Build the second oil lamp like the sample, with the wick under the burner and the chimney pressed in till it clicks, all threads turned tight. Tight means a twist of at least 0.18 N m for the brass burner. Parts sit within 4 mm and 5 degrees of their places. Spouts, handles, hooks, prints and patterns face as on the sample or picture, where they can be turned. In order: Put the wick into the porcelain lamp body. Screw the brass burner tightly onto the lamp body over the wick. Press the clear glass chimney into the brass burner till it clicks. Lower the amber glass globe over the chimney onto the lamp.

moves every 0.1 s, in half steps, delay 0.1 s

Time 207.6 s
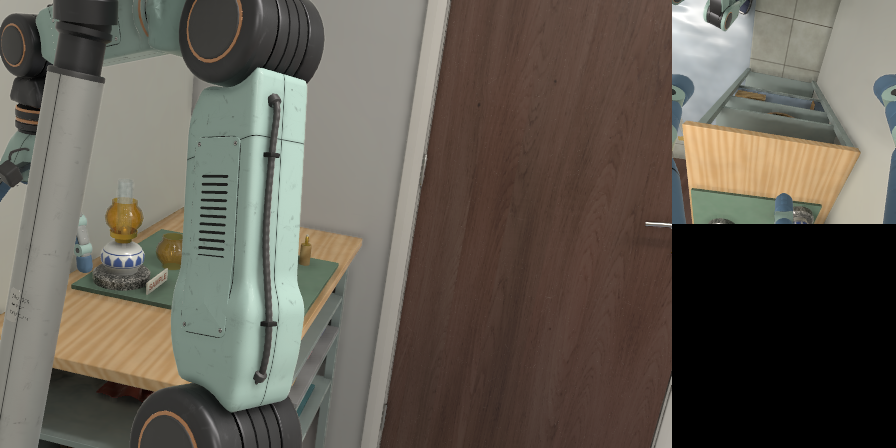C517 R419592481500600500415500553142t500418647i571541647m429541647e485515427

hold
B501499501
B504498504
B509496508
B514493511
B518490515
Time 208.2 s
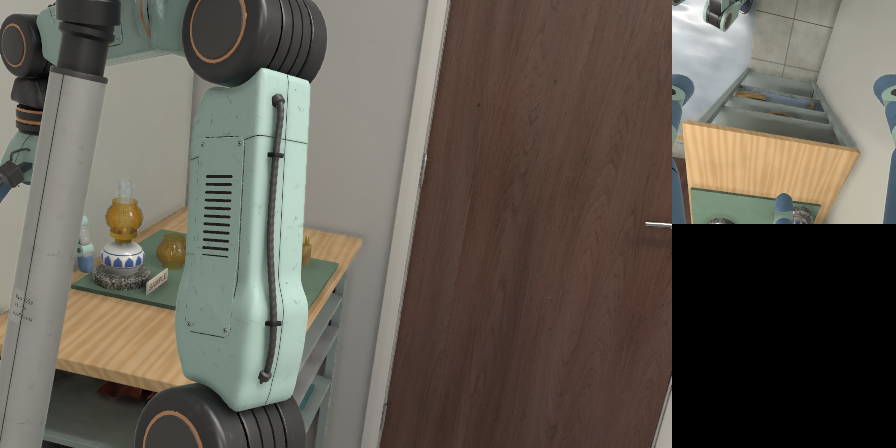C517 R420592481500600500414500551142t500418647i571541647m429541647e488515429

B522488519
B526487522
B531485526
B535482529
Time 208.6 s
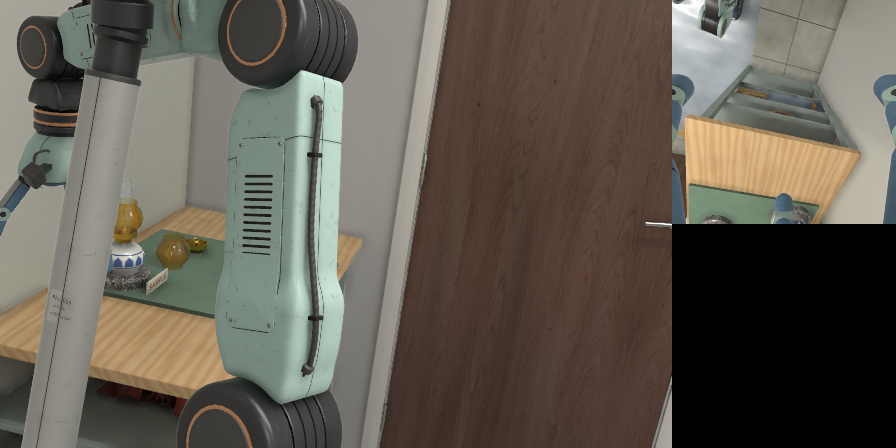C517 R425592482500600500412500547142t500418647i571541647m429541647e495515434

B539480532
B541479535
B544478538
B548477540
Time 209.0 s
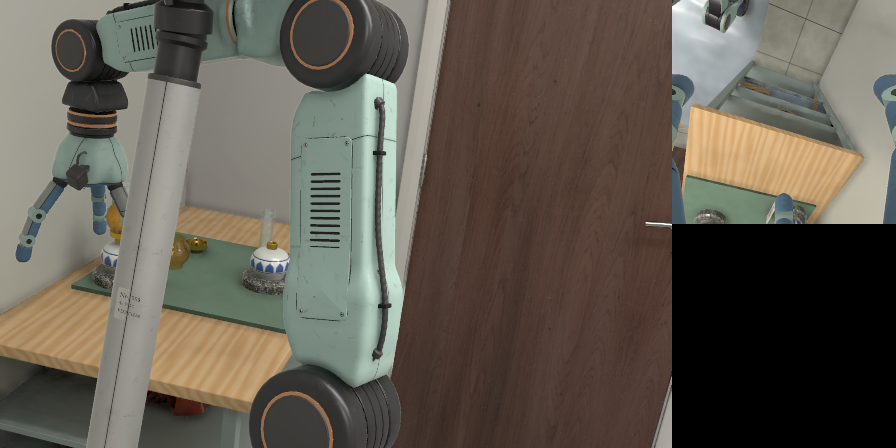C517 R434591486500600500408500538142t500418647i571541647m429541647e508515444

B552475542
B554474545
B556473548
B559472549
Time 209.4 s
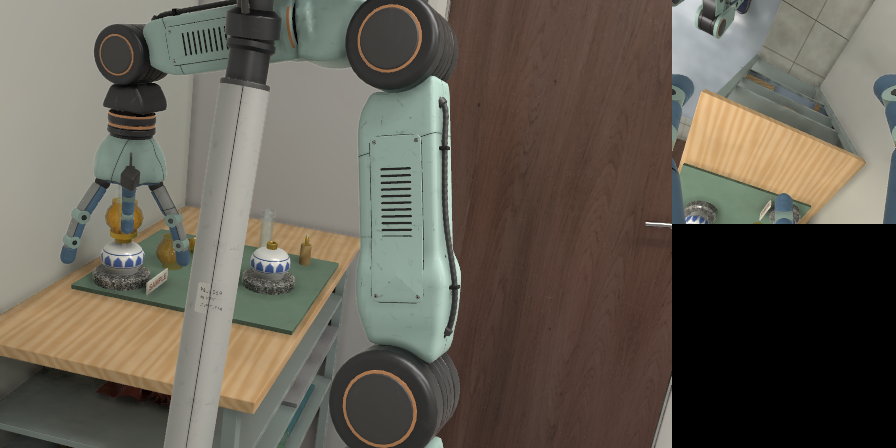C517 R445592492500600500403500526142t500418647i571541647m429541647e525515460

B562470551
B563470553
B565469554
B566469555
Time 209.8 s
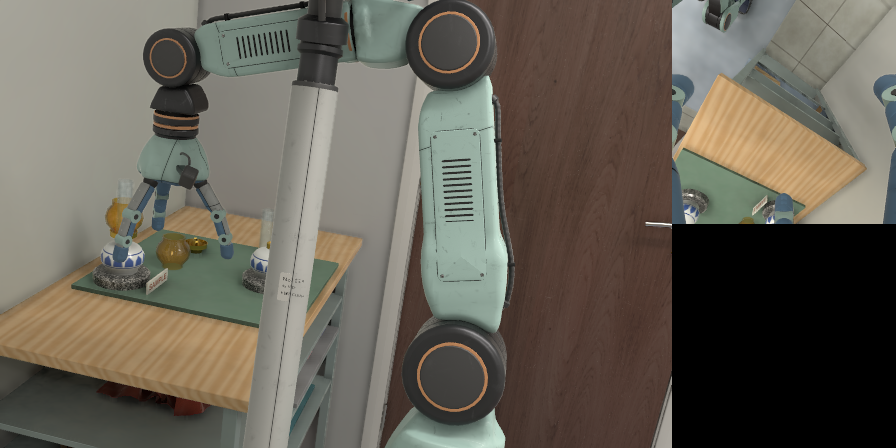C517 R458591500500600500401500510142t500418647i571541647m429541647e541515481

B566469555
B567468556
B566468555
B567468556
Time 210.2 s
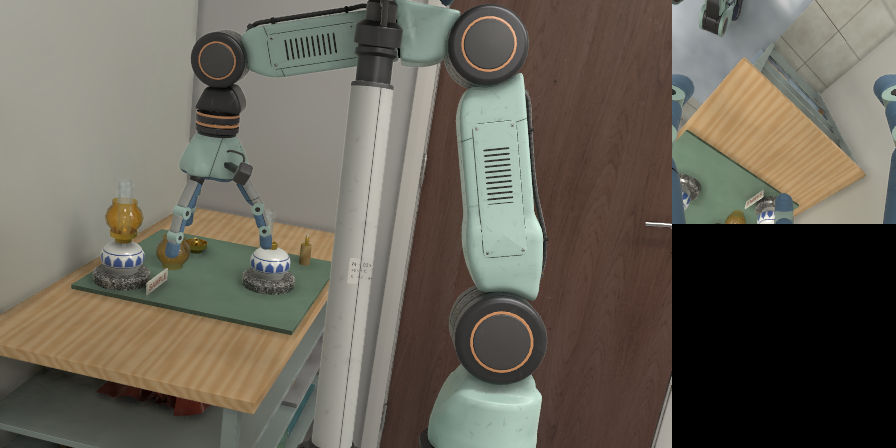C517 R470591511500600500400500494142t500418647i571541647m429541647e555515506

B565470554
B566469555
B563470553
B562470552
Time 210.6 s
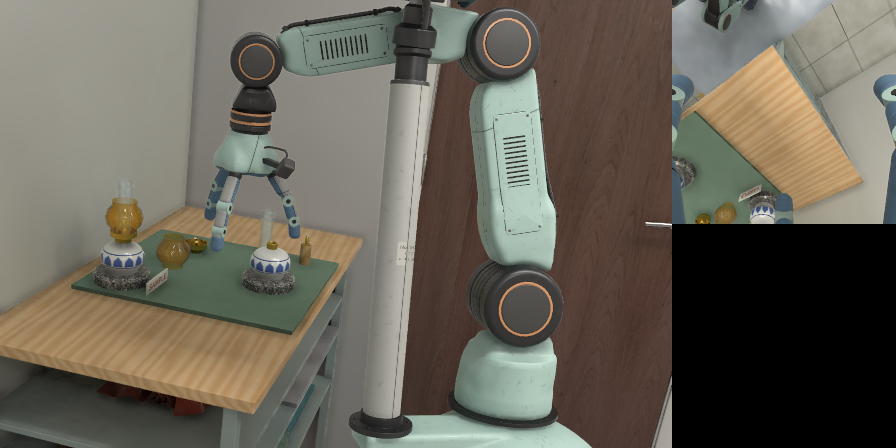C517 R480592526500600500403500475142t500418647i571541647m429541647e565515541

B560471550
B558472548
B556473546
B554474545
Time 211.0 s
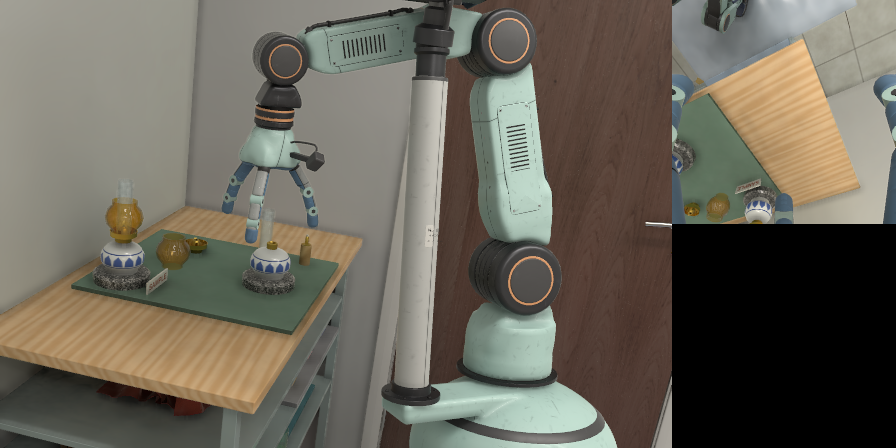C517 R487591540500600500408500460142t500418647i571541647m429541647e569515567

B551475543
B547477540
B545478538
B541480535
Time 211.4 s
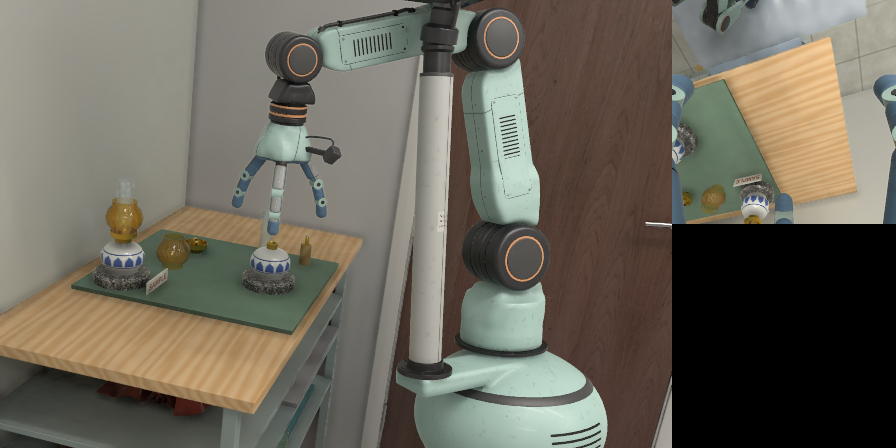C517 R490591550500600500413500450142t500418647i571541647m429541647e568515584

B538481532
B534483528
B530485525
B525487521
